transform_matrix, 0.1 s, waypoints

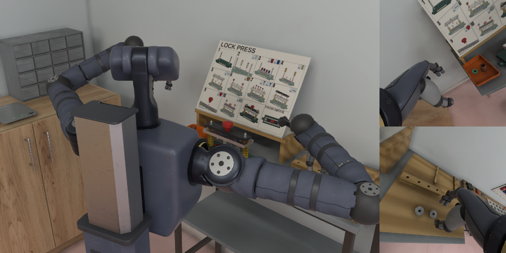R 406 -400 874, 0 0 -100, 85 -53 0, 46, tips 15 16 124, 24 77 126, 6 78 125, -10 40 66, -22 40 59. L 573 274 1001, 0 0 -100, -96 29 0, 73, tips 15 -3 124, 24 -91 126, 6 -91 125, -10 -40 66, -22 -39 59. Base. Camera -777 -562 1561, 81 42 -42, 46 -89 -1
right matrix: 0.532 0.847 -0.004 0.406 0.847 -0.532 -0.002 -0.400 -0.004 -0.002 -1.000 0.874; gripper: 0.046; thumb: 0.015 0.016 0.124; index: 0.024 0.077 0.126; middle: 0.006 0.078 0.125; ring: -0.010 0.040 0.066; little: -0.022 0.040 0.059
left matrix: -0.295 -0.956 -0.003 0.573 -0.956 0.295 -0.003 0.274 0.004 0.002 -1.000 1.001; gripper: 0.073; thumb: 0.015 -0.003 0.124; index: 0.024 -0.091 0.126; middle: 0.006 -0.091 0.125; ring: -0.010 -0.040 0.066; little: -0.022 -0.039 0.059
base: 0.000 0.000 0.000

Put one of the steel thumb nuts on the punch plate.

right matrix: 0.533 0.846 -0.003 0.406 0.846 -0.533 -0.002 -0.400 -0.004 -0.002 -1.000 0.871; gripper: 0.047; index: 0.024 0.078 0.125; middle: 0.006 0.077 0.126
left matrix: -0.296 -0.955 -0.001 0.573 -0.955 0.296 -0.003 0.274 0.003 0.000 -1.000 1.001; gripper: 0.074; thumb: 0.015 -0.002 0.124; little: -0.021 -0.039 0.059
